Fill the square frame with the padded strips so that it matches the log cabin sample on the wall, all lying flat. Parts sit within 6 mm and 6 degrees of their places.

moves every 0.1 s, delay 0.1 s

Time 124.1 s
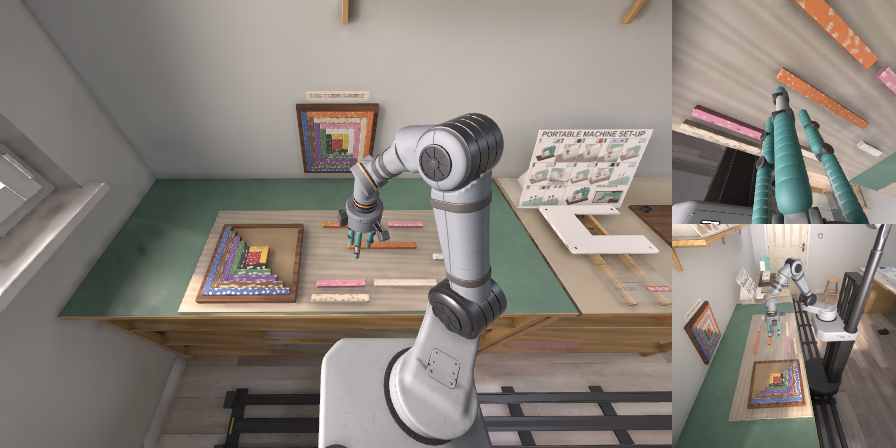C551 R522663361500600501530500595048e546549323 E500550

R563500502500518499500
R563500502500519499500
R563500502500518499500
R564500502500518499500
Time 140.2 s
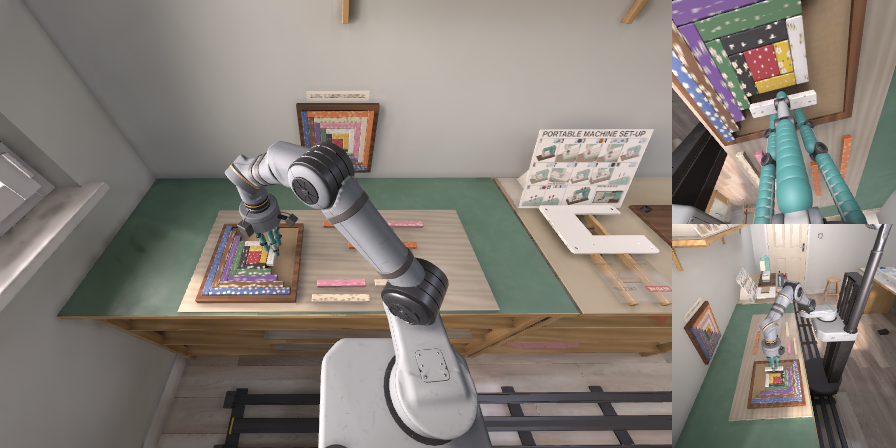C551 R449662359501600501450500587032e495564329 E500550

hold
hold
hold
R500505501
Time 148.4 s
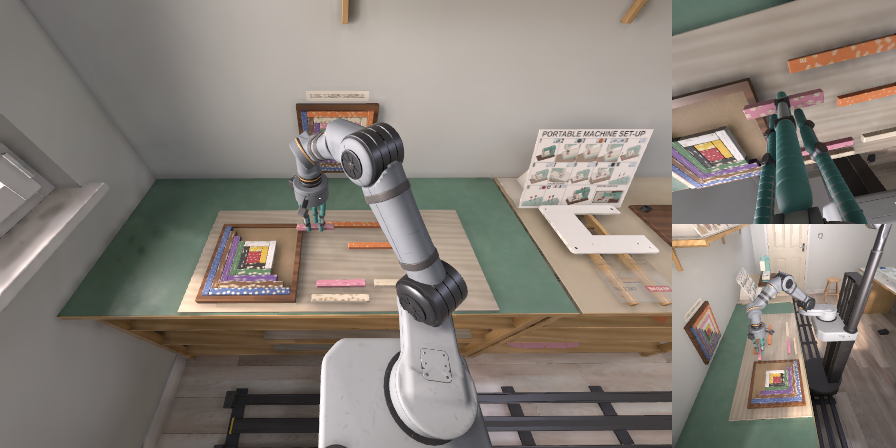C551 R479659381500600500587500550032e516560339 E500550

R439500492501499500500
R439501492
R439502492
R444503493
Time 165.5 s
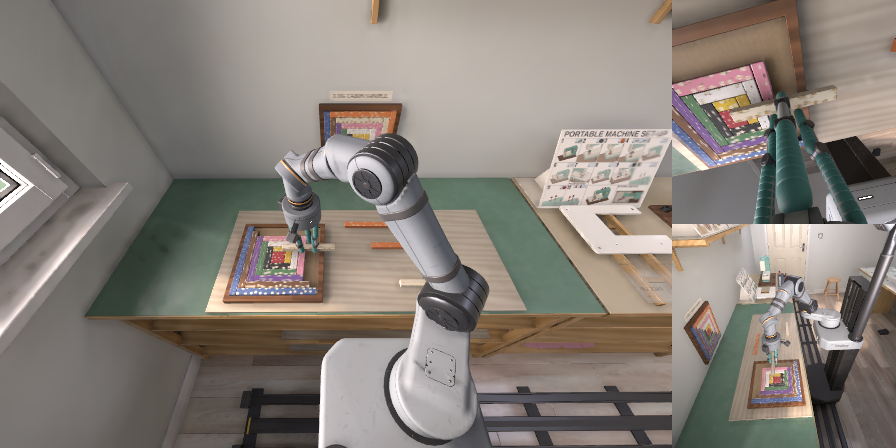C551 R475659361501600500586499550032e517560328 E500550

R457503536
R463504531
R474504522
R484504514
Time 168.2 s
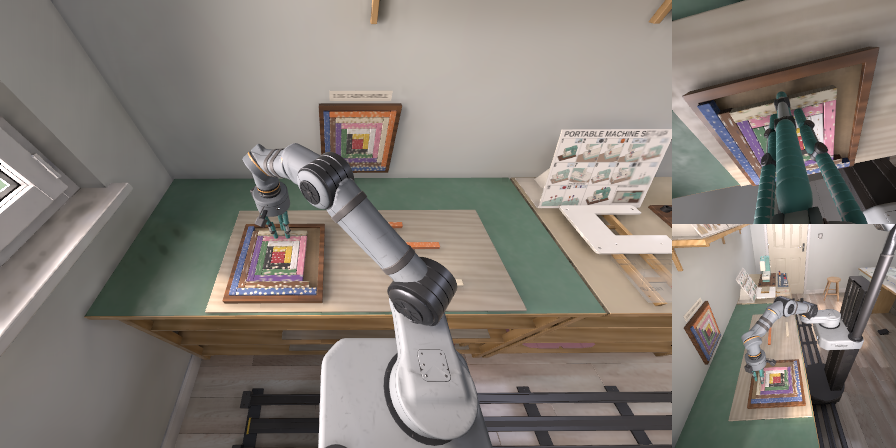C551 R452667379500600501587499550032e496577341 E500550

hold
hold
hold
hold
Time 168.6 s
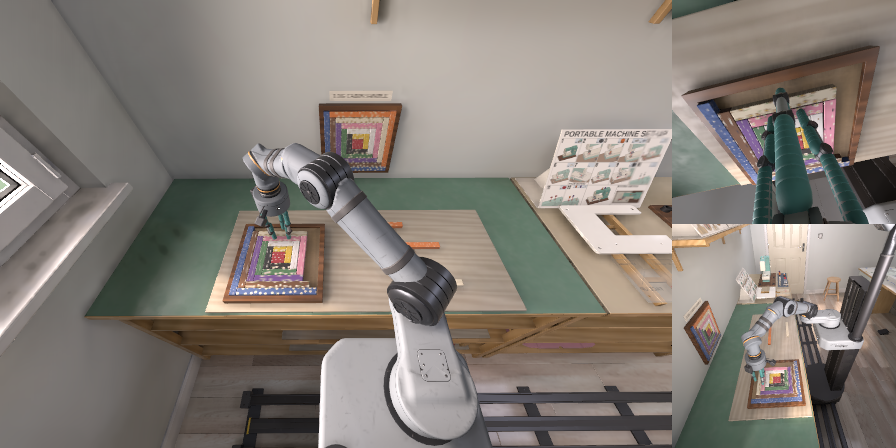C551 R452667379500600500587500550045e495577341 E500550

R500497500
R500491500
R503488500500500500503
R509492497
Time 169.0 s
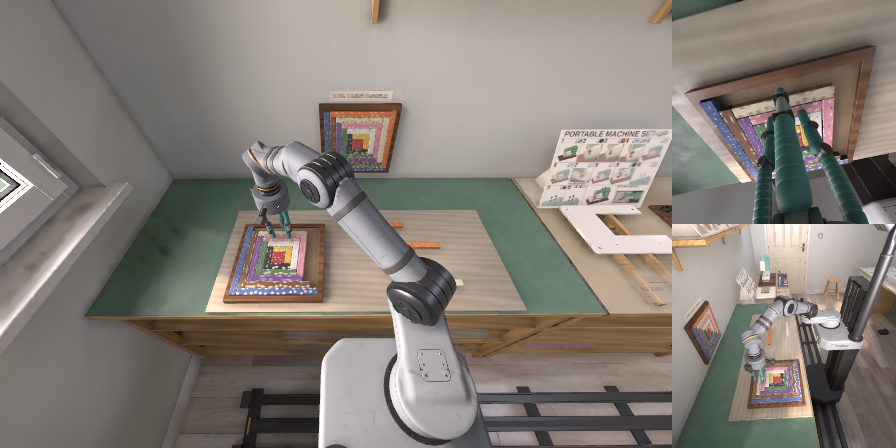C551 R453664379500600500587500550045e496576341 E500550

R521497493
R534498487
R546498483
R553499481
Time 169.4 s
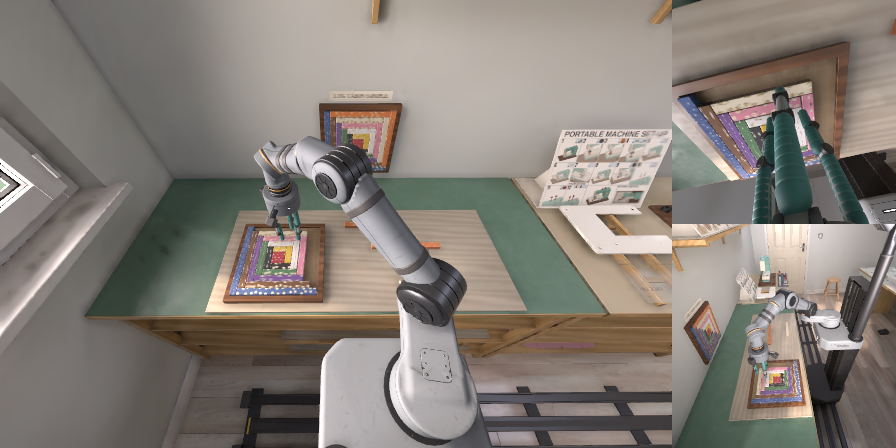C551 R464663374500600501586500550048e504570338 E500550

R555500479e546482483
R557500478e545482482
R557499478
R557499479
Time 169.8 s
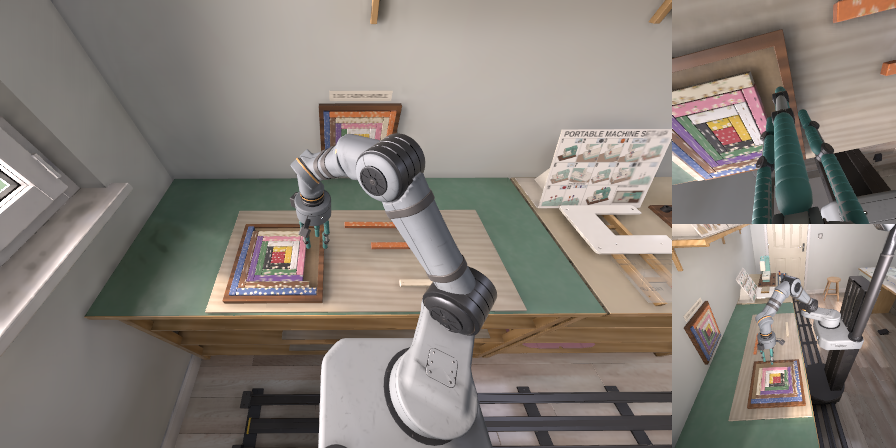C551 R487663366500600501586500550048e523561330 E500550

R556500480
R556500479
R556500479
R556500479
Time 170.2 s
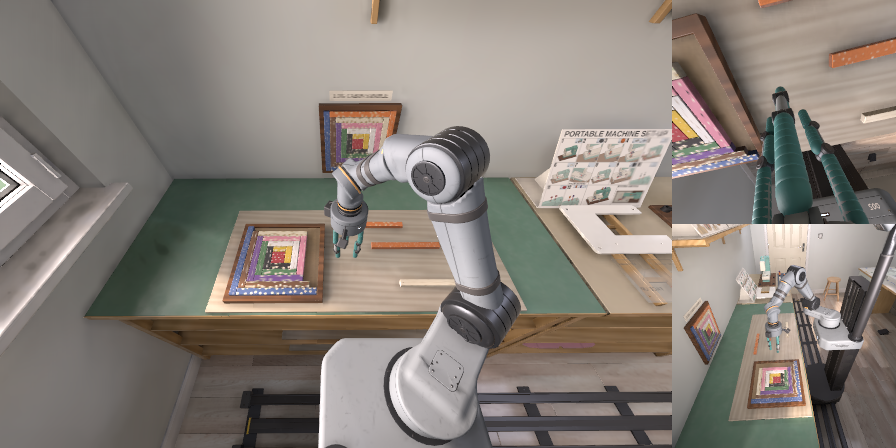C551 R512663356500600501586500550048e541553321 E500550

R556500479
R556500479
R556500479
R555500479
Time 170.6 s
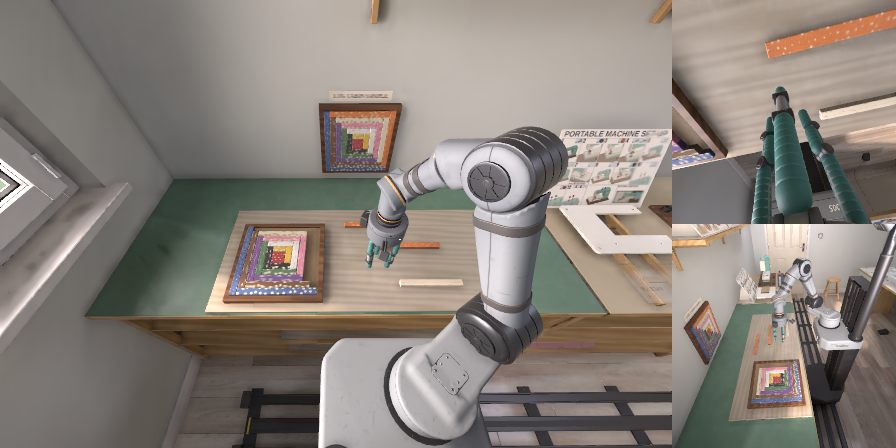C551 R533663348500600501586500551048e557548311 E500550

R555501479
R555502479
R553504480
R548505483500501500500
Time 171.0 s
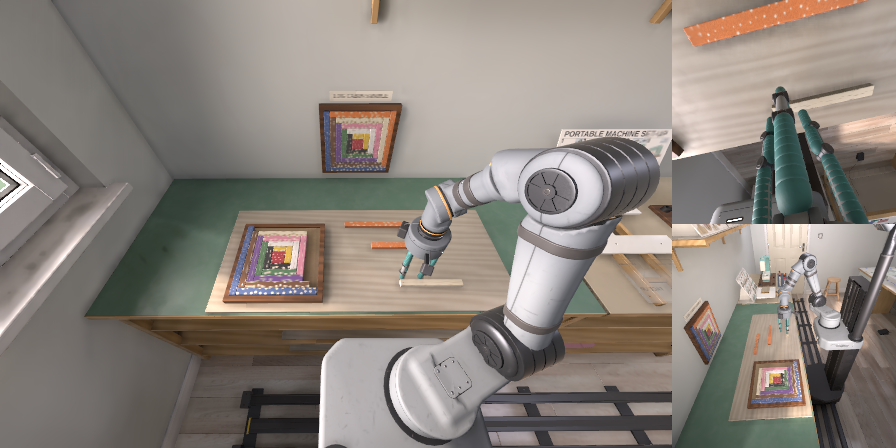C551 R560663338500600500586500551048e570545301 E500550

R538506486
R525506490
R513505495
R505503499
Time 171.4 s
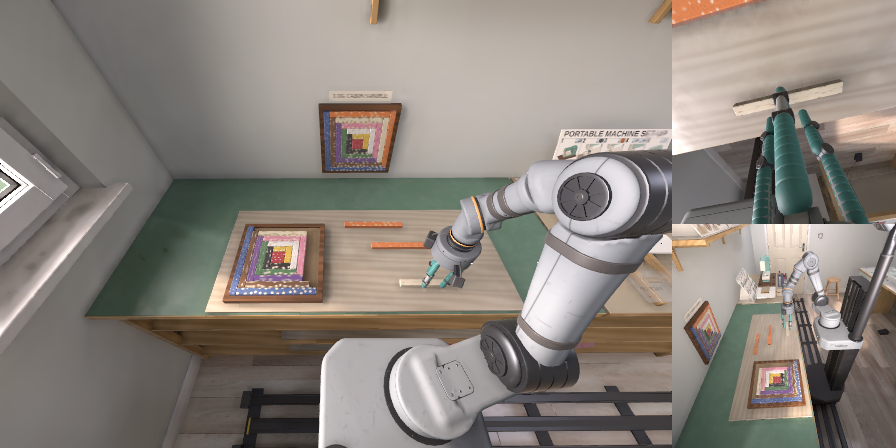C551 R574665333499600500587501550048e578544297 E500550

hold
hold
hold
R501505501
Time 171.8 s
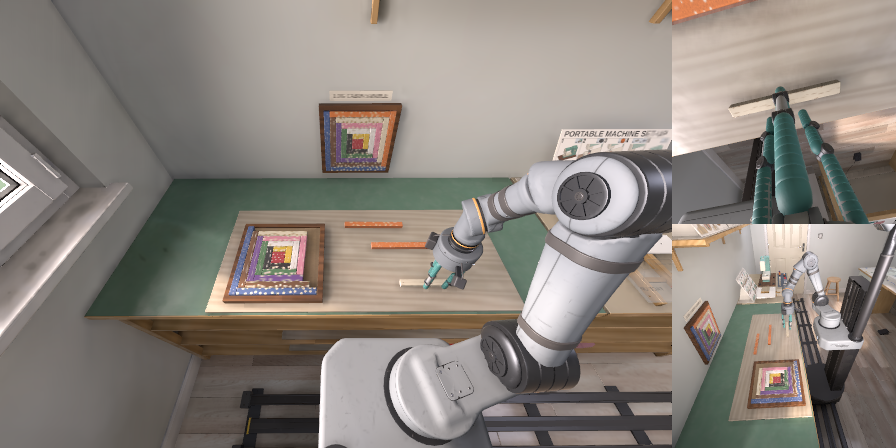C551 R576666332500600500587500550048e578545297 E500550

R502511501e501506508
R502511501e501506508
R501507500500499500479e501504503
R500503500
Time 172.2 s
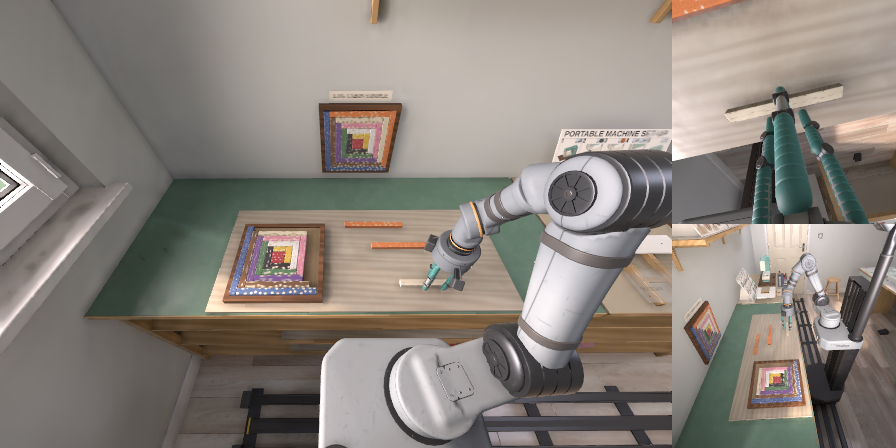C551 R576670333500600500587500550048e579546300 E500550

hold
hold
hold
hold
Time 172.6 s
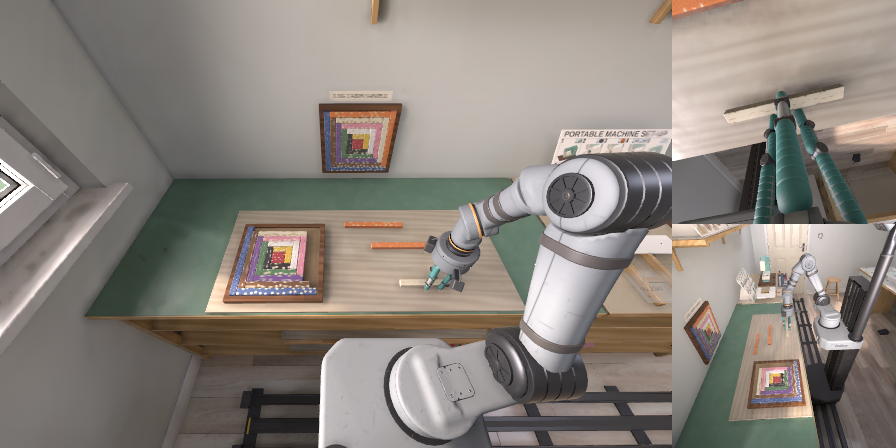C551 R576671333500600500586500551033e579547300 E500550

hold
R500500500500500500492
R500498500
R500490500
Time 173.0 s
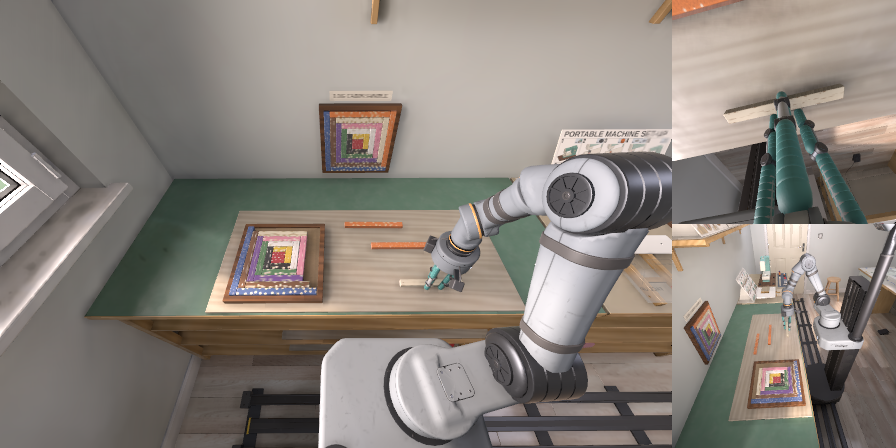C551 R576671333500600500586500551032e579547300 E500550

R499482501
R493481502500497500500
R484484504500492500500
R470487508500484500500
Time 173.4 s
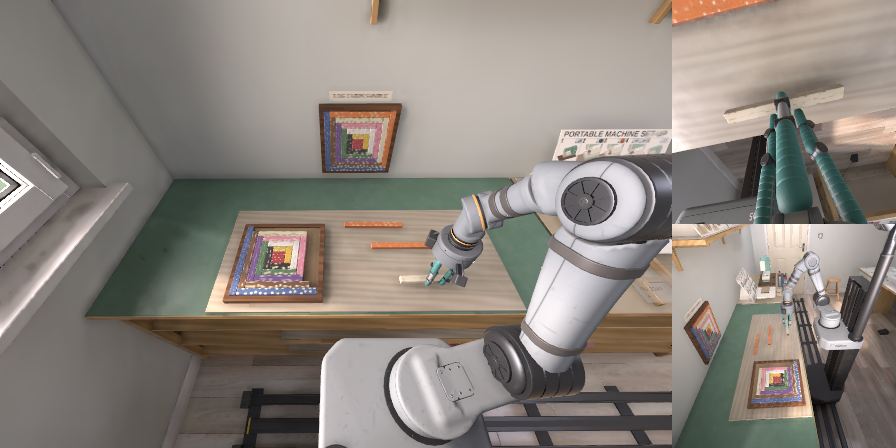C551 R574664333500600501584500554032e578545295 E500550

R456490512499478500500
R445494516499474500500
R440498518500472500500
R438499518500471501500
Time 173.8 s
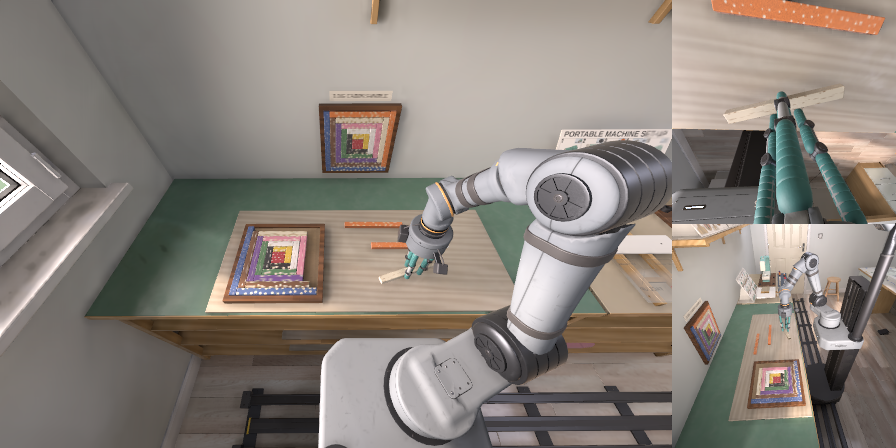C551 R558660338500600500566500575032e571544298 E500550

R438500517500471501500
R438500517500471501500
R437500518501471501500
R438500518501472501500
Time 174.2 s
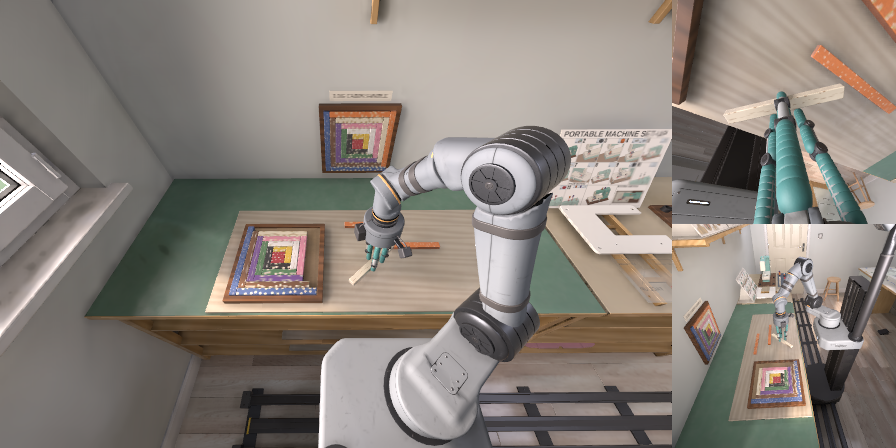C551 R527660346501600499522500597032e556546309 E500550

R438500518501472501500
R438501518500472501500
R438502517500472501500
R443503516501474501500
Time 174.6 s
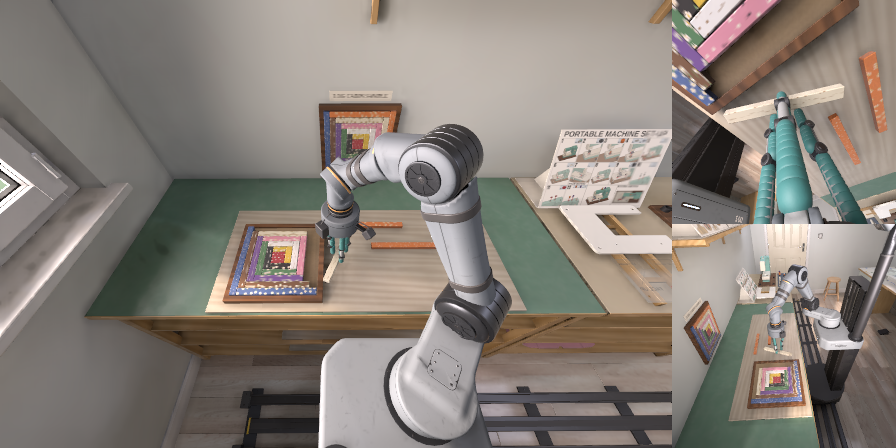C551 R500660354501600499480501598032e537551320 E500550

R451504514502477501500
R465504510501484501500e476514509
R479504507501490501500
R491502503
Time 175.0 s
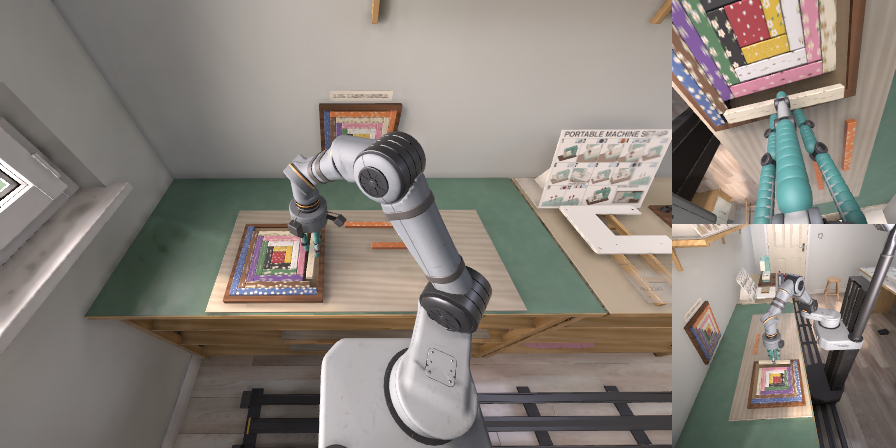C551 R481662359501600500452501588032e522558326 E500550

R498500501501499501500
hold
hold
R500506501
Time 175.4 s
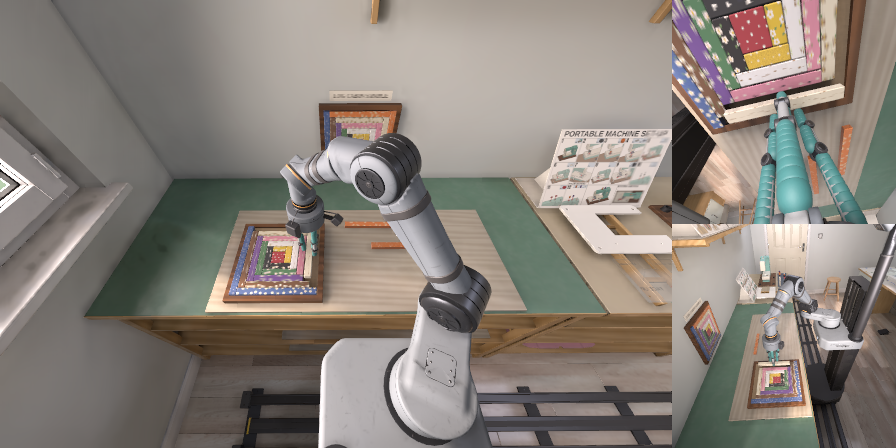C551 R480662360500600501450499586032e520559327 E500550

R500511501
R499511500
R499509498
R497505496
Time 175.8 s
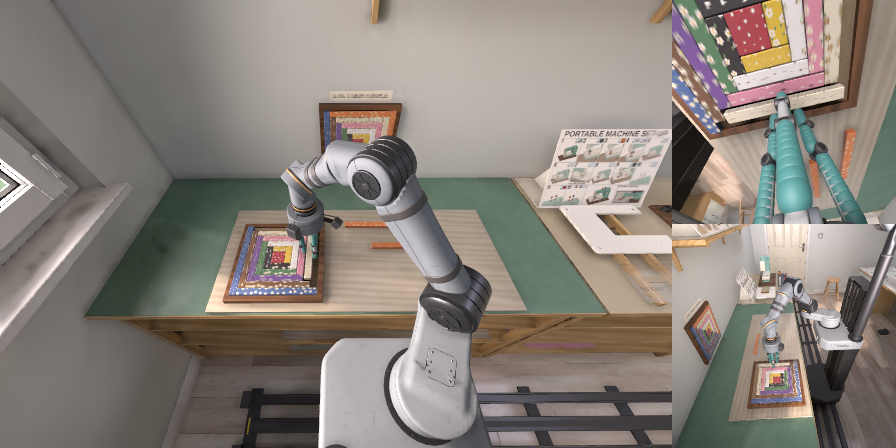C551 R479666360500600501450500587032e519561328 E500550

R496502496
R497501497
hold
hold
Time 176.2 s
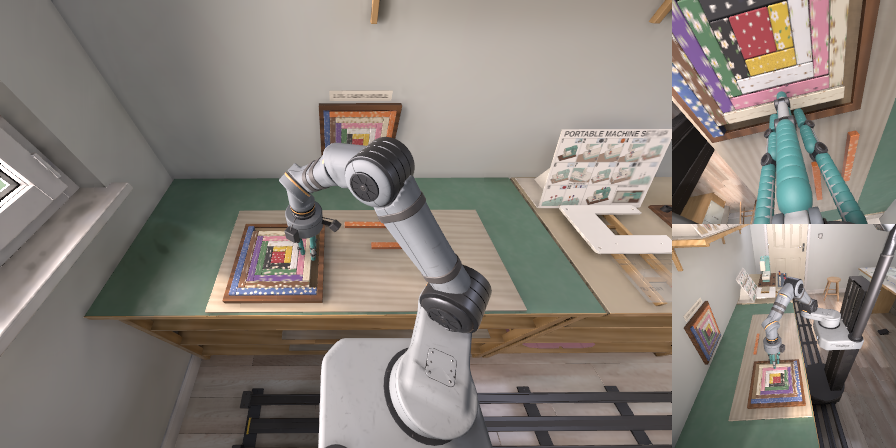C551 R478667359500600501450499587032e518561327 E500550

R499500500500500500513
hold
hold
R500501500
hold
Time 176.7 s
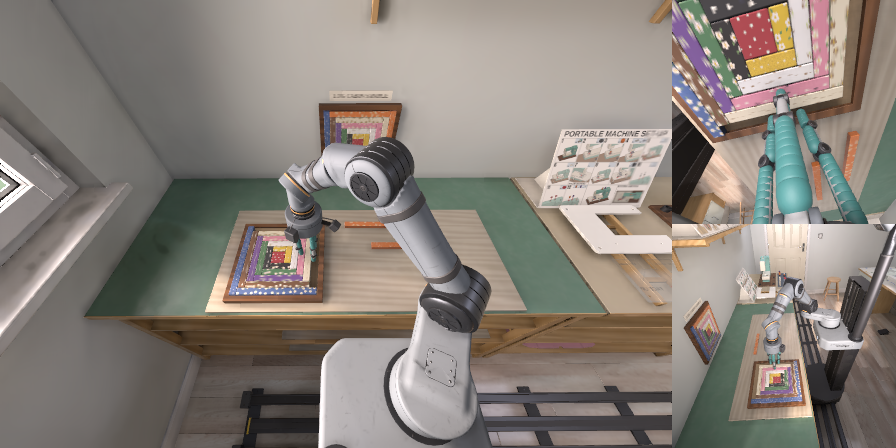C551 R478667359500600501450499587045e518561327 E500550

hold
R501497500
R501490500499500500500
R503488502499502500503
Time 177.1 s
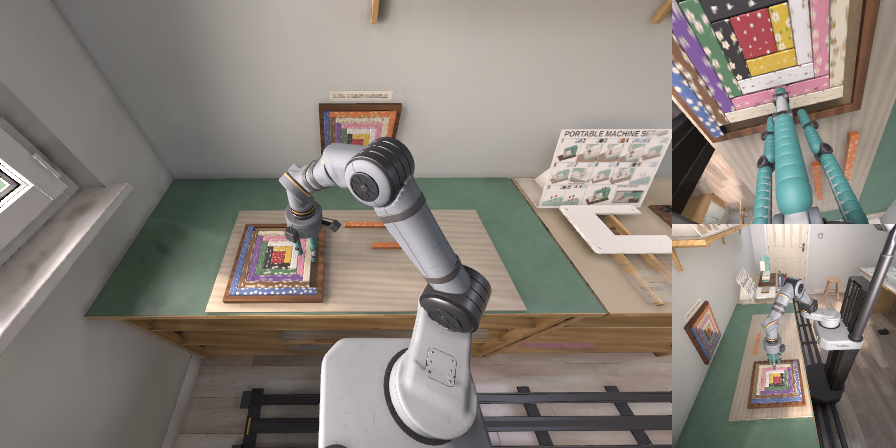C551 R478666359500600501450499587045e518561327 E500550

R507492505499506500500
R515497509499513500500
R525499515500522500500
R535499520500529500500
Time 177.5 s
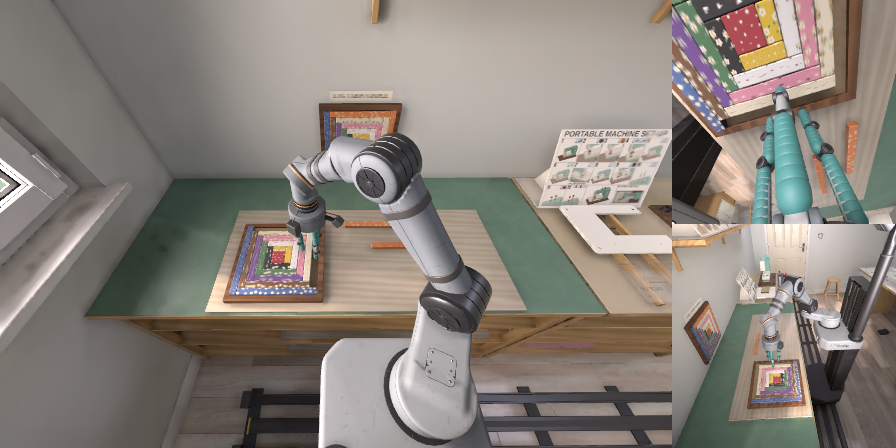C551 R482663361500600500459500591048e522559328 E500550

R541499524500532500500
R543500526500533499500
R543500526500534499500
R543500525500533500500
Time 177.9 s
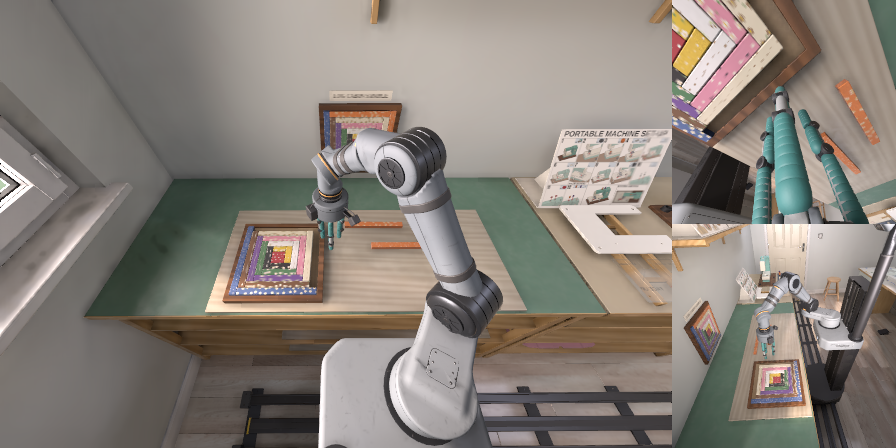C551 R498662371500600500504500600048e531558331 E500550

R543500525500533500500
R544501526500533499500
R543502526500533499500
R541504525500532499500e523509511
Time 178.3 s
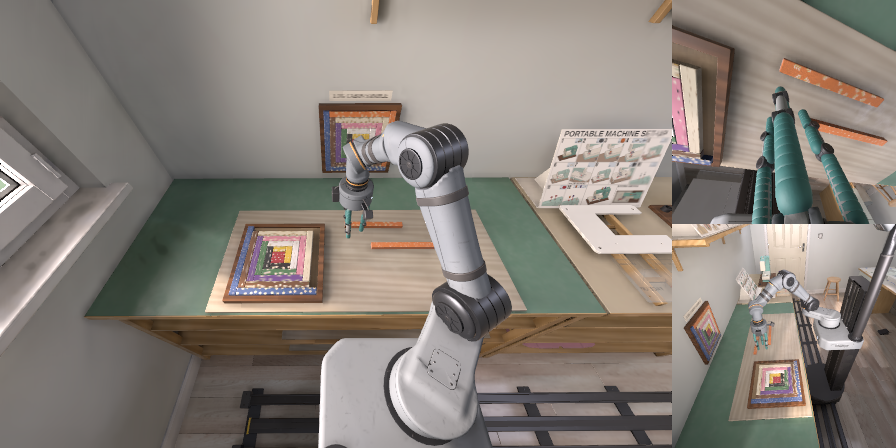C551 R517663381500600500552501586048e542559336 E500550

R537506522501529499500
R529506517501523500500
R519506512501515500500
R510505507500508500500
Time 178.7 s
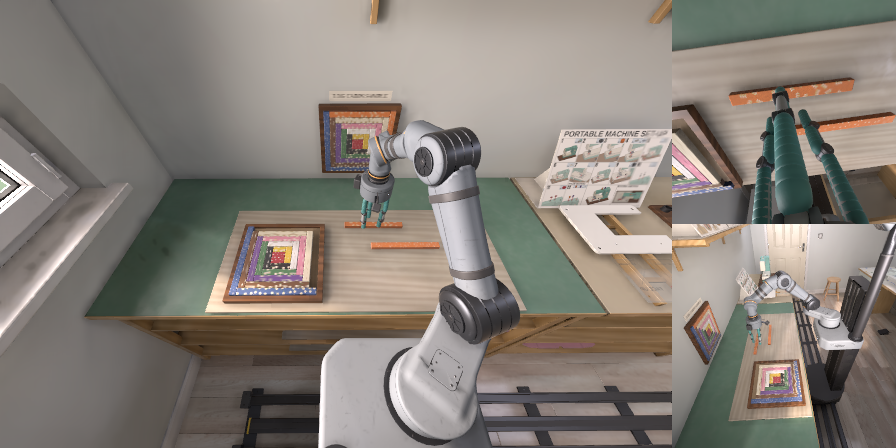C551 R533665391500600500583500556048e550563341 E500550

R504503503
hold
hold
hold
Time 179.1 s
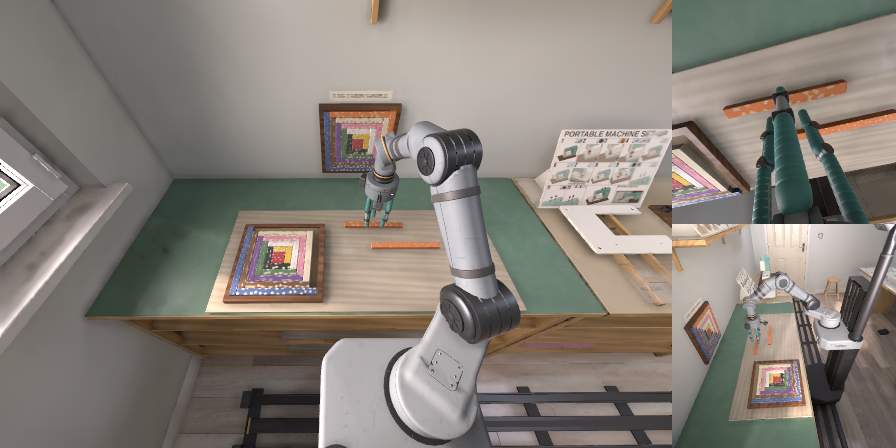C551 R536666393499600500587501550048e552564343 E500550

R501506500
R502511500
R502511500
R501507500501500500479
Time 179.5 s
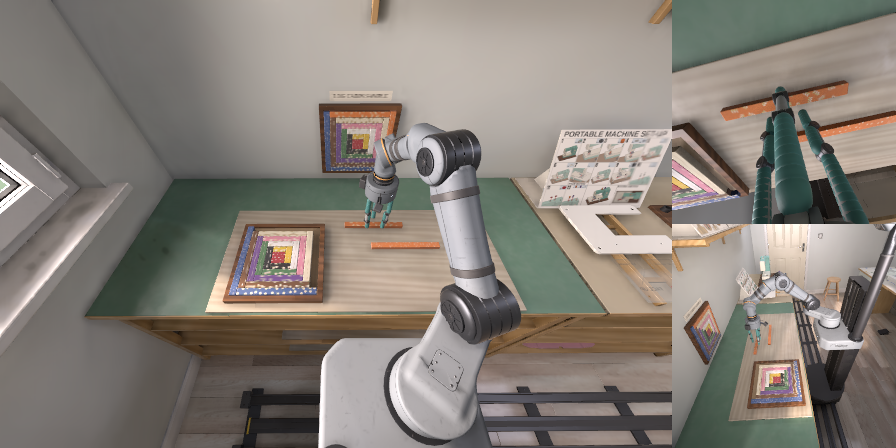C551 R537669392500600500587500550048e552565343 E500550

R500504500
hold
R500500500
hold
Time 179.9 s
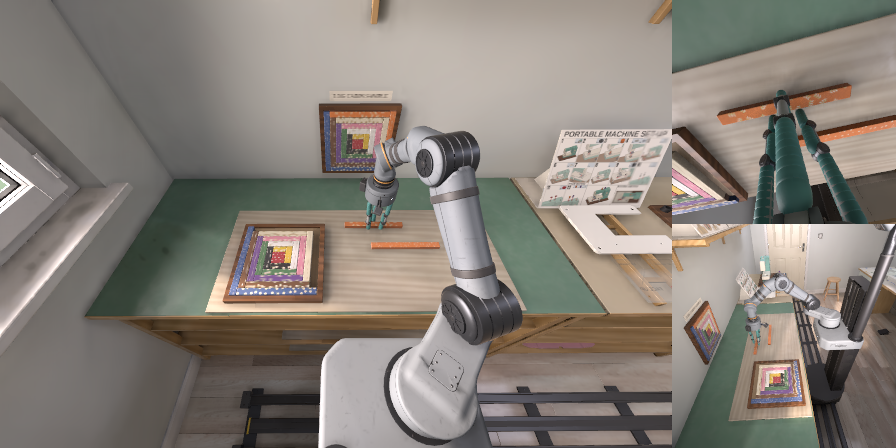C551 R537671392500600500587500550034e552566344 E500550

hold
hold
R500500500500500500492
R500498500
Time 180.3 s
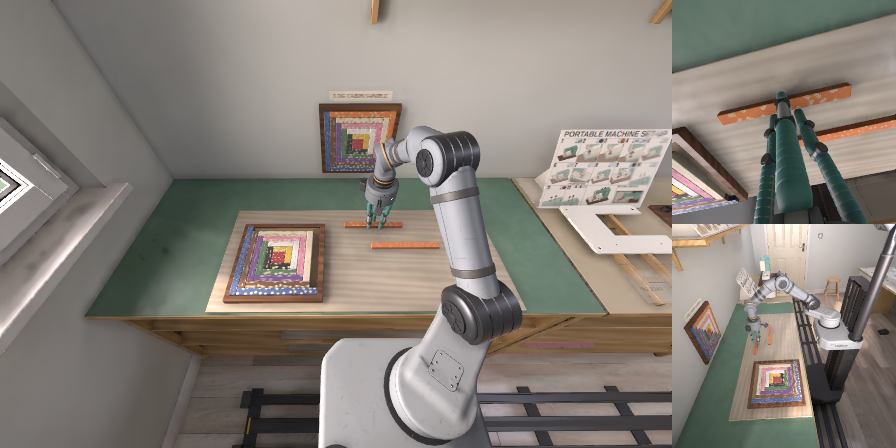C551 R537671392500600500587500550032e552566343 E500550

R500490500
R498482500
R493480499
R485482498
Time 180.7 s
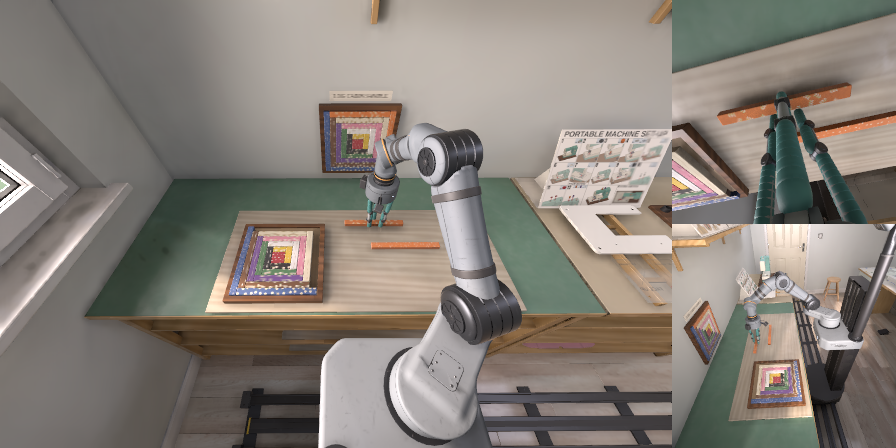C551 R537667392499600501587500550032e552564342 E500550

R470485498
R455489497
R444494496
R439498495
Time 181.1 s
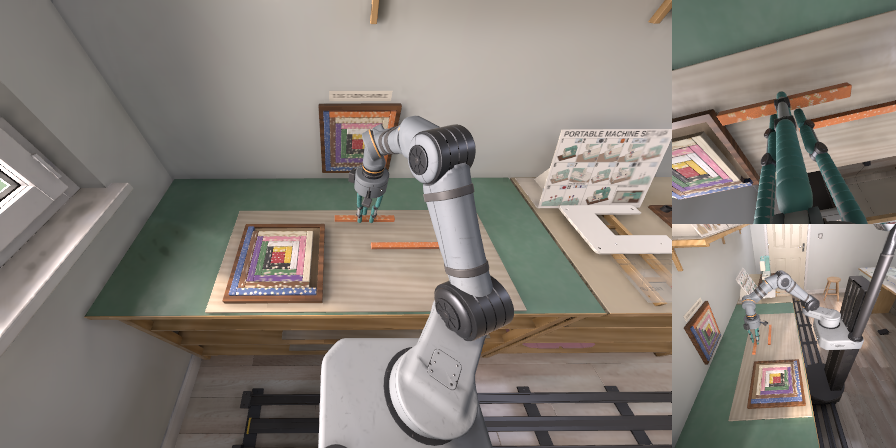C551 R524660391500600501587500550032e545562341 E500550

R438499495
R438500495500499500500
R438500495
R437500495
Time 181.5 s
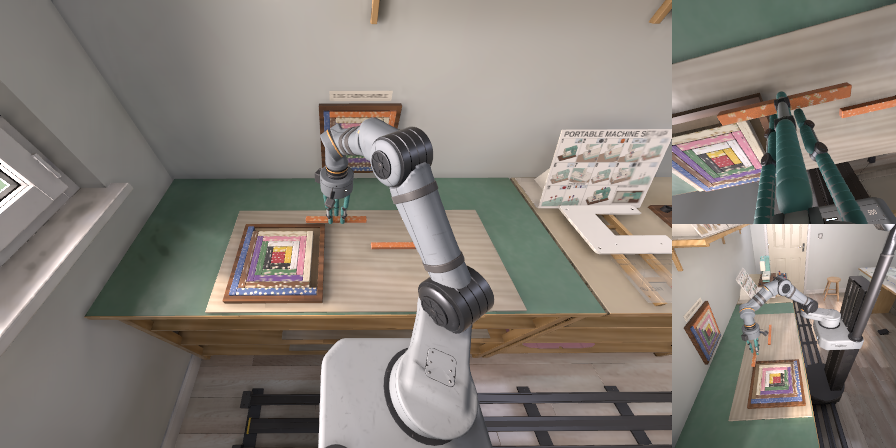C551 R498659389500600500587500550032e528565343 E500550

R437501496e458517502
R438502496501500500500e456520502
R443503496
R450504496
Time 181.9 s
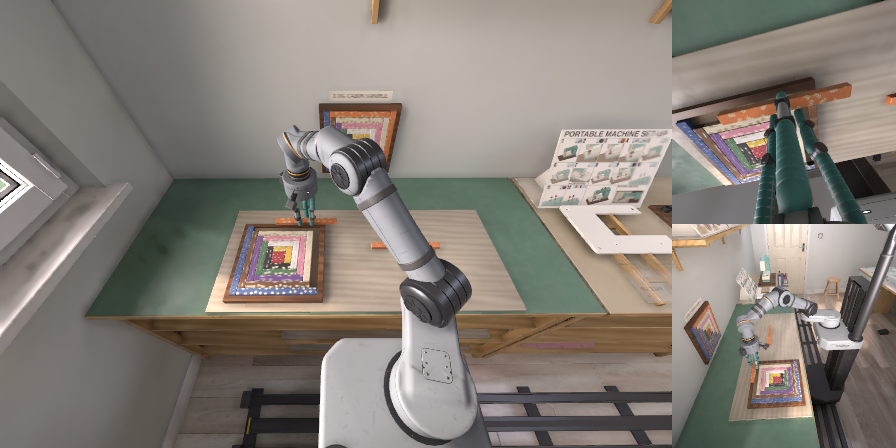C551 R474660388501600500587500550032e508572344 E500550

R464504497
R479503499
R491502500
hold
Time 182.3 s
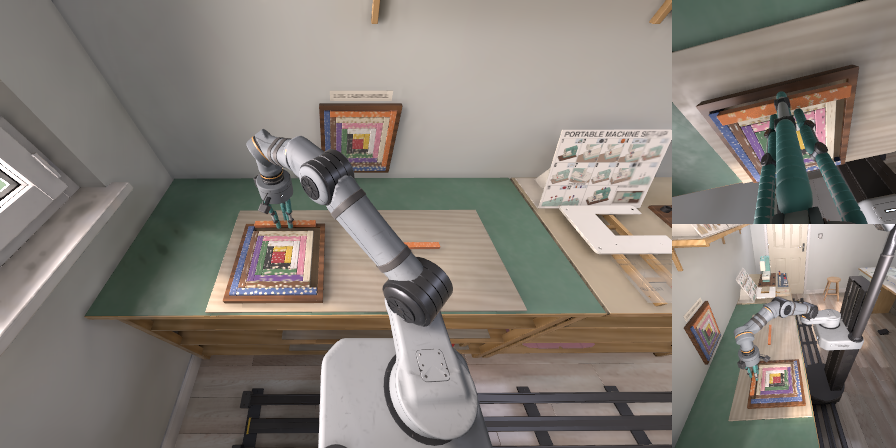C551 R454661386501600501587499550032e496578344 E500550

R500500500
hold
R500500500
R500505499
